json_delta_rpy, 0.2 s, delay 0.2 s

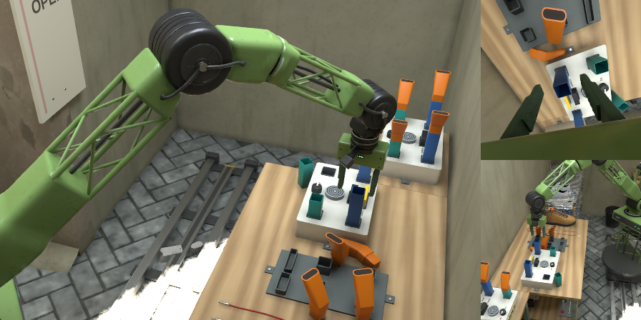R 996 -65 195, 0 0 -100, -63 78 0, 68. Base. Camera 239 -874 1049, 38 72 -58, 89 -46 1

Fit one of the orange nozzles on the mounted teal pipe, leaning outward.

{"arm": {"position": {"x": -32.3, "y": -19.5, "z": -13.8}, "rotation": {"roll": 0.2, "pitch": 0.3, "yaw": -7.2}}}
